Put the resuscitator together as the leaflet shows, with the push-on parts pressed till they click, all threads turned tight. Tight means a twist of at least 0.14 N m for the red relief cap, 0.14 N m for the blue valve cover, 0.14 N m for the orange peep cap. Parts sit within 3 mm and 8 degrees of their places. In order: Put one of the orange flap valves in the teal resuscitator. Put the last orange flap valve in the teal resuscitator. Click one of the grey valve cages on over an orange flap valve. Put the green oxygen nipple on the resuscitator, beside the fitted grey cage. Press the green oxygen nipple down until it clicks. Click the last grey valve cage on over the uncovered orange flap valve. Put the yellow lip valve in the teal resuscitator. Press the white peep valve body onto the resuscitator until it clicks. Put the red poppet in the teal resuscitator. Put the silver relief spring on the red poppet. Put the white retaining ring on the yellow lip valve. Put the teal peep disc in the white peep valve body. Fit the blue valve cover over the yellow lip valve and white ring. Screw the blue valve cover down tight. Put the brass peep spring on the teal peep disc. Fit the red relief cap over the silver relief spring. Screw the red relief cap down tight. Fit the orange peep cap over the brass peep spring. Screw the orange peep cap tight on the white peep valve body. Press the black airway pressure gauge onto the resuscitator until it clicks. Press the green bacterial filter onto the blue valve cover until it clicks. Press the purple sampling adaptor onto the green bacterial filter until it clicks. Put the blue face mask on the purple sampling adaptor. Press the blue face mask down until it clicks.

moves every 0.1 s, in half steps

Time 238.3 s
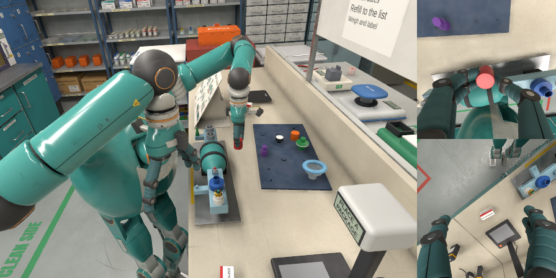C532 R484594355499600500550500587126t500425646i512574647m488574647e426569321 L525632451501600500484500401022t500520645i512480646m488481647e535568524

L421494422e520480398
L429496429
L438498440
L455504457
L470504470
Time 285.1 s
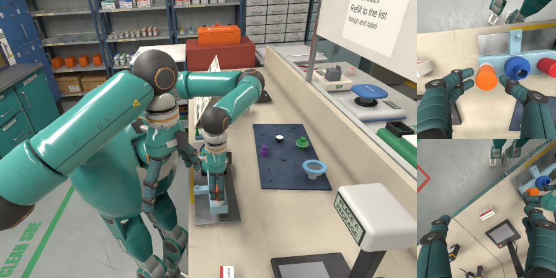C532 R484594355499600500550500587126t500425646i512574647m488574647e426569321 L508639398501600499499501600044t500531645i512470646m488470647e538584466

L498500501500408500500
L500500500500400500500
L499500498500396500500
L497500500500394500500
L497500500500396500500
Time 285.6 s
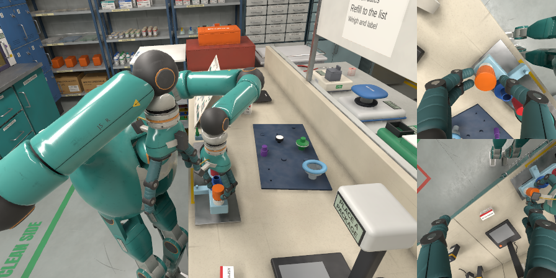C532 R484594355499600500550500587126t500425646i512574647m488574647e426569321 L507639398501600500419501559044t500531645i512470646m488470647e538582465

L500500500500396500500e497484500
L502500499500394500500
L500500497500396500500
L499500498500396500500
L500500500500394500500
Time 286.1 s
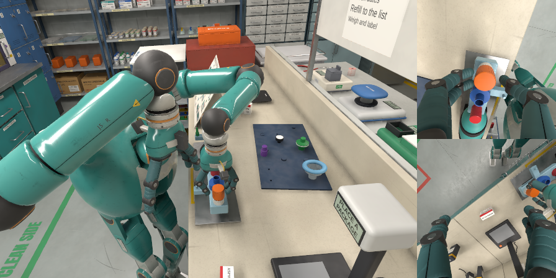C532 R484594355499600500550500587126t500425646i512574647m488574647e426569321 L507639397500600501405500468044t500531645i512470646m488470647e537579465

L502500499500394500500e497482503
L502500499500396500500
L502498499500396500500
L500500500500396500500
L500500500500396500500
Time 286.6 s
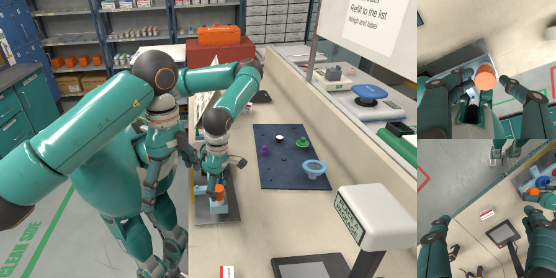C532 R484594355499600500550500587126t500425646i512574647m488574647e426569321 L507639397499600500472499404044t500531645i512470646m488470647e536575466

L502500499500394500500
L502500499500394500500e494478502
L502500499500396500500
L501500502501396502500
L501500502501396502500
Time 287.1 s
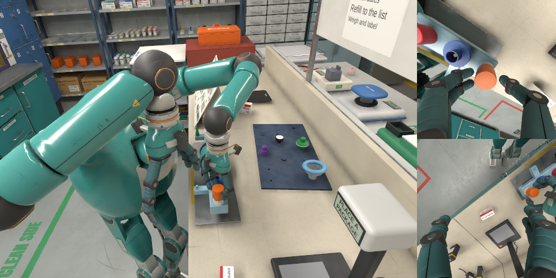C532 R484594355499600500550500587126t500425646i512574647m488574647e426569321 L508639397498600499563500422044t500531645i512470646m488470647e535570466

L501500502502396499500
L501500502502396499500e490472500
L501500502500396500500t500498500i500502500m500502500
L501500502500394500500t500495500i500504500m500505500
L500500503500388500500
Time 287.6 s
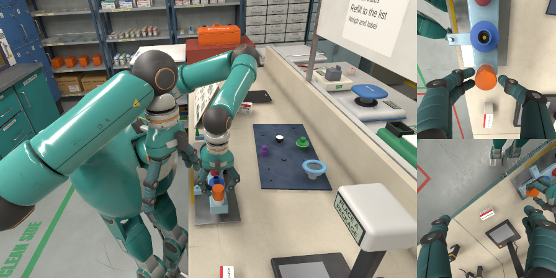C532 R484594355499600500550500587126t500425646i512574647m488574647e426569321 L508639397500600498600500498041t500530645i512472646m488472647e533564467

L500500503500386500500t500495500i500504500m500505500
L500500500500390500500t500495500i500504500m500505500
L500500500500424500500t500496500i500504500m500505500
L500500500500468500500t500498500i500504500m500505500
Li500501500m500501500
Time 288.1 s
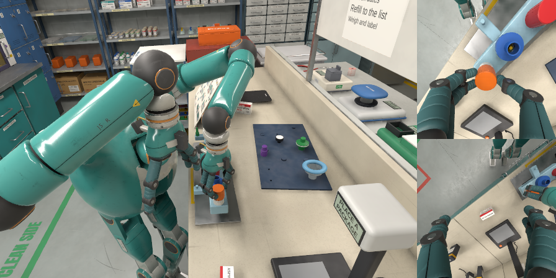C532 R484594355499600500550500587126t500425646i512574647m488574647e426569321 L508639397501600498574501567031t500525646i512476646m488478647e530559466

L500500500500502500500t500493498i500503499m500504499
L500500500500536500500t500488496i500507498m500508497
L500500500500580500500t500486495i500509497m500510496
L499500498500604500500i500510498m500510497
L499500498500608500500t500487496e508520501
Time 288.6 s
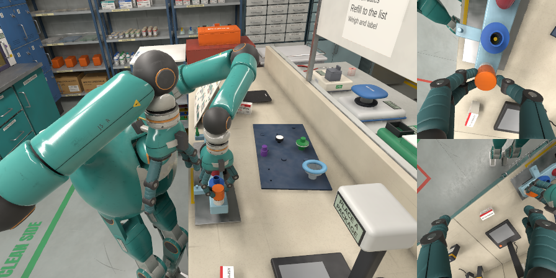C532 R484594355499600500550500587126t500425646i512574647m488574647e426569321 L508639397500600498597501526028t500523645i512477646m488478646e532563467

L499500498500610500500i500509498
L499500498500612500500
L499500498500610500500
L499500498500610500500
L499500498498610501500
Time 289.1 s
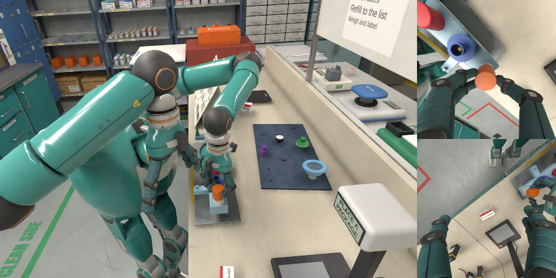C532 R484594355499600500550500587126t500425646i512574647m488574647e426569321 L508640397499600499566500425028t500523645i512477646m488478646e535569466

L497500500498610501500
L497500500500608500500
L497500500500610500500e502512496
L497500500500610500500
L497498500498610501500
